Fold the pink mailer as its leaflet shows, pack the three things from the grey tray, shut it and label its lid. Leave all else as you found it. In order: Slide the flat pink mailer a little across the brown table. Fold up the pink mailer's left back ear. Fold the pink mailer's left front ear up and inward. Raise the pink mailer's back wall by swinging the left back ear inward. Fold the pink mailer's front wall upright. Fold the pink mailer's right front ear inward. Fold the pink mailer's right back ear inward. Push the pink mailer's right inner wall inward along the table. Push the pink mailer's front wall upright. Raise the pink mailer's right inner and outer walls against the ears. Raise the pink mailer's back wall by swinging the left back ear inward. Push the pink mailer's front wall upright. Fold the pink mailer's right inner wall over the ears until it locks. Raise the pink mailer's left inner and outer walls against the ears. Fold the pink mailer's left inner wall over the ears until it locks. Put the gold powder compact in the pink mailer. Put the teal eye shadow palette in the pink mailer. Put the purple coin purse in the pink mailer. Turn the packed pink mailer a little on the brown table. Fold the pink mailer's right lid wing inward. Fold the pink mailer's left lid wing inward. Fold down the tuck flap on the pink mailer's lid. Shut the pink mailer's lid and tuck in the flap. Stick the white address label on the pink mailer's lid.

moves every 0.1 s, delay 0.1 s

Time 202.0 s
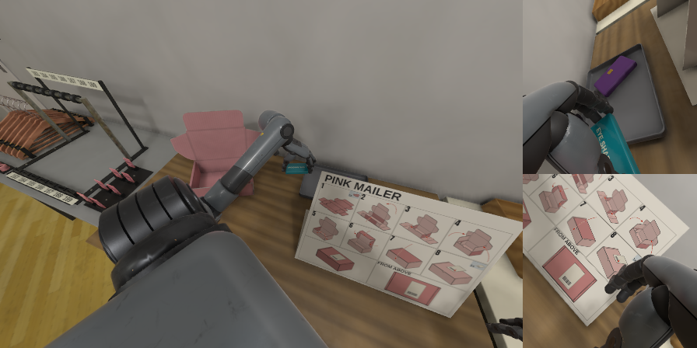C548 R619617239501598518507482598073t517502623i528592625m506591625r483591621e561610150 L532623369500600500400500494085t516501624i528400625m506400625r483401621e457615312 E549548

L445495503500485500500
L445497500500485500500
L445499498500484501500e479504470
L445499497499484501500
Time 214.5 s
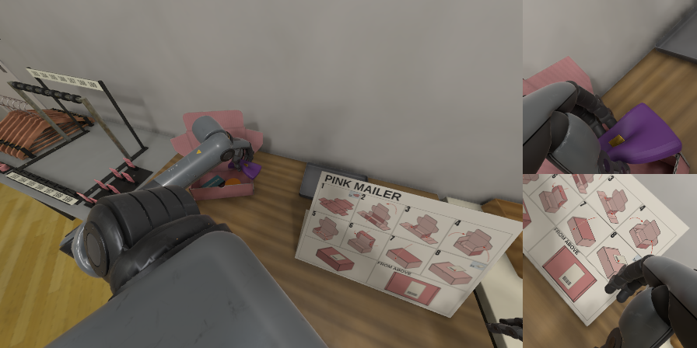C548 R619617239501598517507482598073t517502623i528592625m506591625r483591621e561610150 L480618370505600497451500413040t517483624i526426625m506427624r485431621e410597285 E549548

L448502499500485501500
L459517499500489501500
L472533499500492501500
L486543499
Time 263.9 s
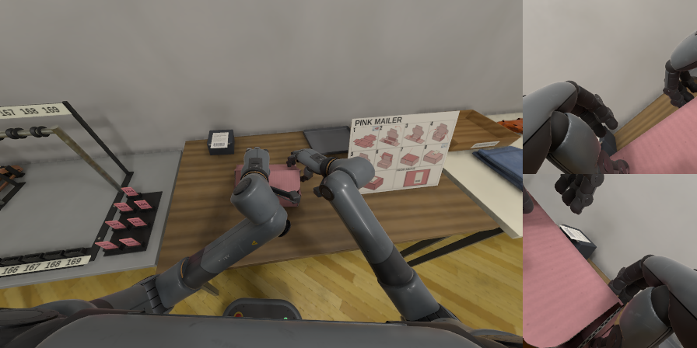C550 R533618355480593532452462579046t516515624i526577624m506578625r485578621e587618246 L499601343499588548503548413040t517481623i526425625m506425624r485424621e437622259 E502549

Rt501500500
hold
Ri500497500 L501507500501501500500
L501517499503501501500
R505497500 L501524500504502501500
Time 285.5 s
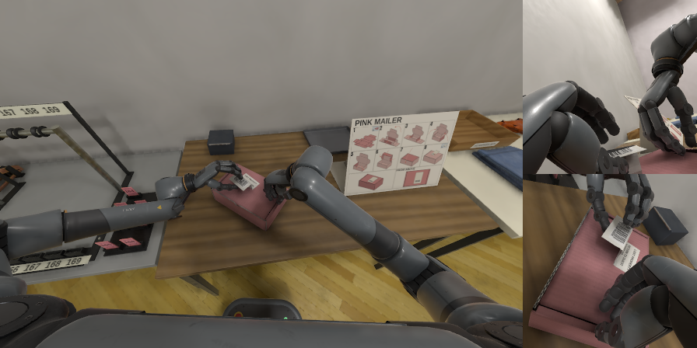C550 R513627331504599486430512570011t517533624i525562625m506559624r486561622e591609266 L480617344587548507459581458026t517477624i525434624m506434625r486435621e383572271 E502549

R503507498m500506503 L501500501t501496500
R503508498i500499500 Lt501496500
Rm500506503
hold
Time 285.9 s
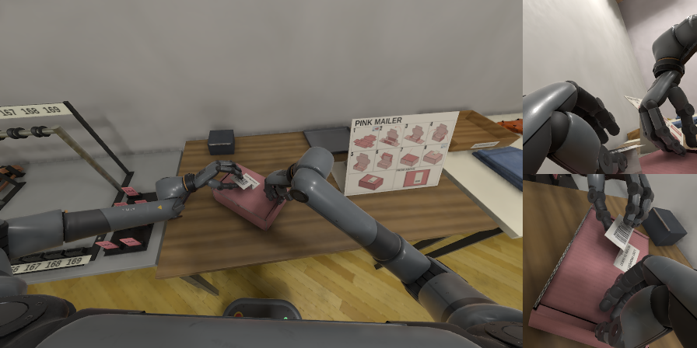C549 R513627331503599487430511570011t517533624i525563625m506560624r486561621e592609266 L480617344587548507459581458021t518472624i525434624m506434625r486435621e383572271 E502549

Ri500498500m500507503 Lt500499500
hold
Ri500497499
hold
Ri500497499 L501500501
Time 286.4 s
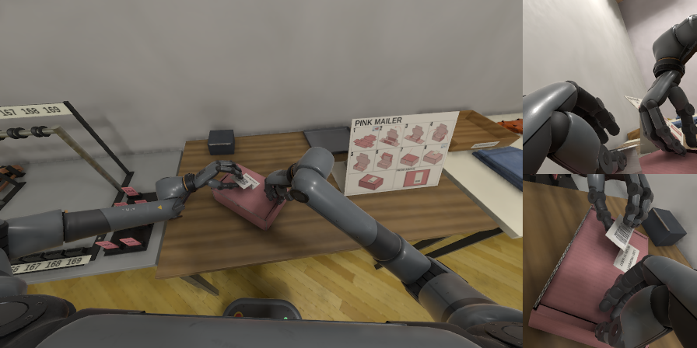C549 R513627331503599487430511570011t517533624i525561625m506560624r486561621e592609265 L480617344587548507459581458020t518471624i525434624m506434625r486435621e383572271 E502549

Lt500501499
Ri500501500
Rm500507504 Lt499501499
Ri500501500 L501501501t499501500
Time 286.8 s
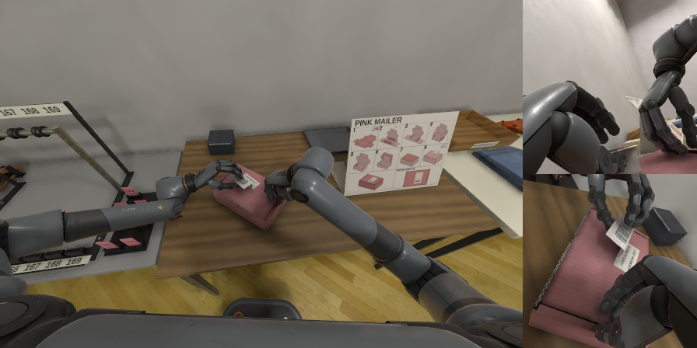C549 R513627331503599487430511570010t517533624i525560624m506560624r486561621e592609266 L480617344587548507459581458020t518471623i525434624m506434625r486435621e383572271 E502549

hold
Rm500507504
Lt499500501
hold
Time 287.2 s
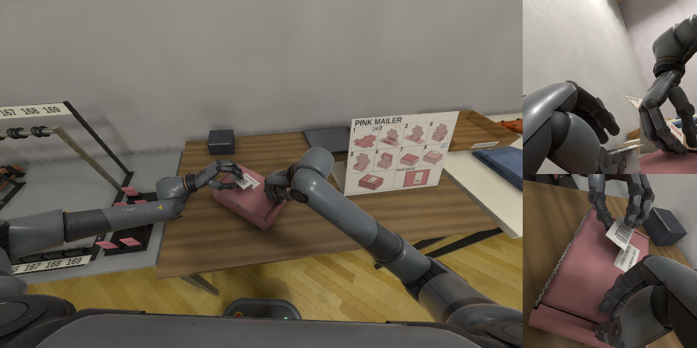C549 R513627331503599487430511570011t517533624i525561624m506560624r486561621e592609266 L480617344587548507459581458021t517472623i525434624m506434625r486435621e383572271 E502549

L500503501
L501505501
L503505503
Rm500507505 L504502505t501500500
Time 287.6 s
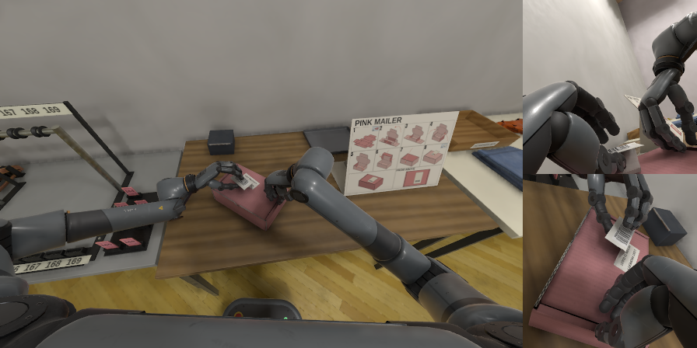C549 R513627331503599487430511570011t517533624i525561624m506560624r486561621e592609266 L481618344587548507459581458021t516472624i525434624m506434625r486435621e383573271 E502549

L505500506
L505500505
Rm500508504
Rm500508504
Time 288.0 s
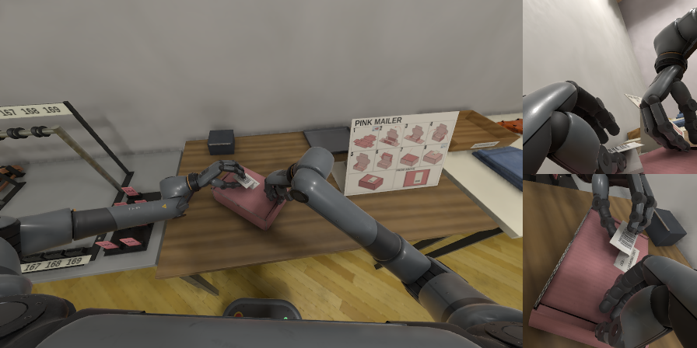C549 R513627331503599488430511570010t517533624i525561624m506560625r486561621e592609266 L482618346587548507459581458021t517472624i525434624m506434625r486435621e384574273 E502549

hold
hold
L499499499
Rm500509504 L496498497
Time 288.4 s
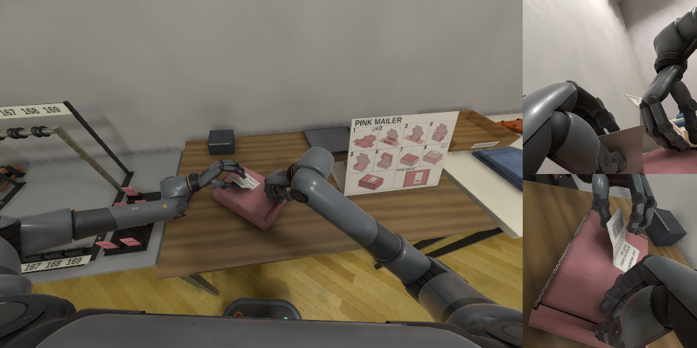C549 R513627331503599488430511570011t517533624i525561624m506560625r486561621e592609266 L482618346587548507459581458021t517472624i525434624m506434625r486435621e384574273 E502549

L494497495
L494497495
L495497495
L495497495
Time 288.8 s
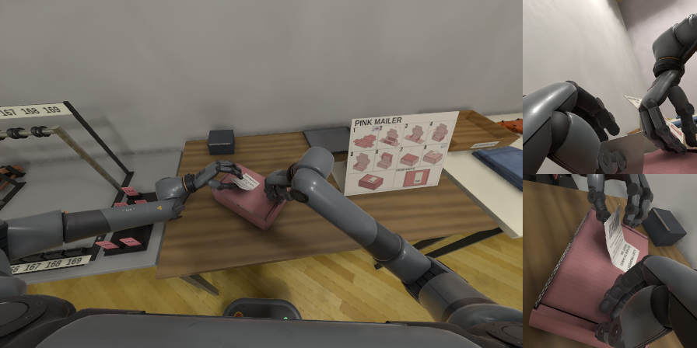C549 R513627331503599488430511570011t517533624i525561624m506560625r486561621e592609266 L480617344587548508459581458021t517472624i525434624m506434625r486435621e383572271 E502549

L495497495
L495498496
L497499498
hold
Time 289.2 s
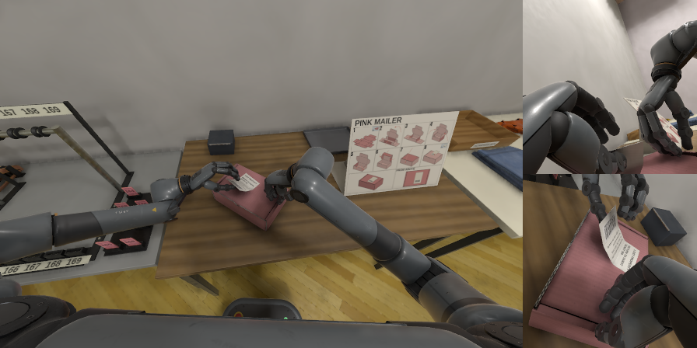C549 R513627331503599488430511570011t517533624i525561624m506560625r486561621e592609266 L477616341587548508459581458021t517472624i525434624m506434625r486435621e381570269 E502549

hold
hold
L499504499
L498507498
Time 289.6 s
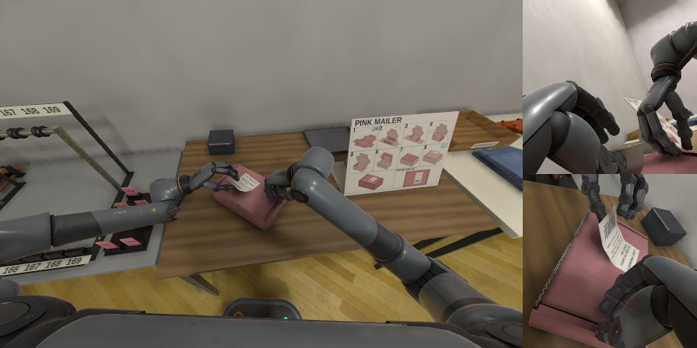C549 R513627331503599488430511570011t517533624i525561624m506560625r486561621e592609266 L477616341587548508459581458021t517472624i525434624m506434625r486435621e381569268 E502549

Rm500509504 L498509498
L499509499
L500509501
L502507503
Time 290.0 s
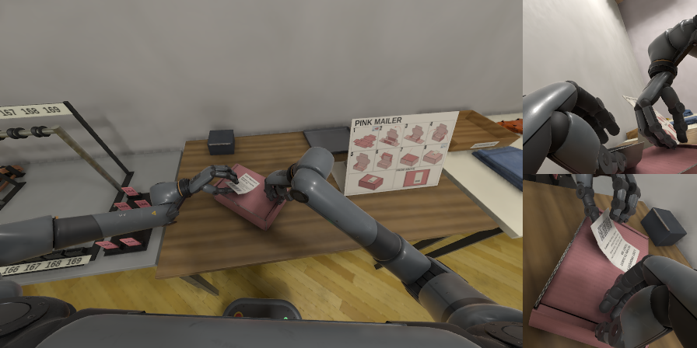C549 R513627331503599487430511570011t517533624i525561624m506560625r486561621e592609266 L476619340587548508459581458021t517472624i525434624m506434625r486435621e381571268 E502549

L502504503
hold
hold
hold
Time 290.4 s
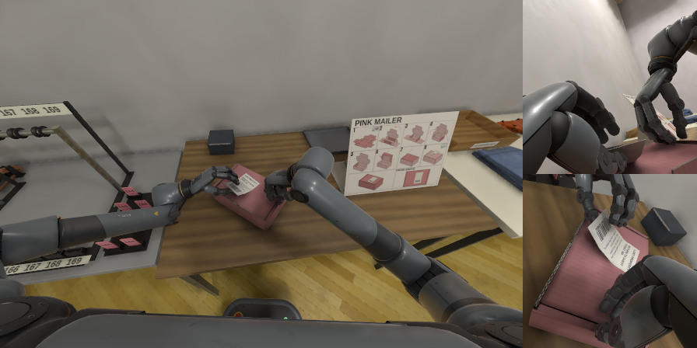C549 R513627331503599487430511570011t517533624i525561624m506560624r486561621e592609266 L477620341587548507459581458021t517472624i525434624m506434625r486435621e382572269 E502549

L500502500t500494499i500504500m500505500r500505500
L500503500
L499503500t500494500m500505500
L499503500t500496500i500504500m500505500r500505500
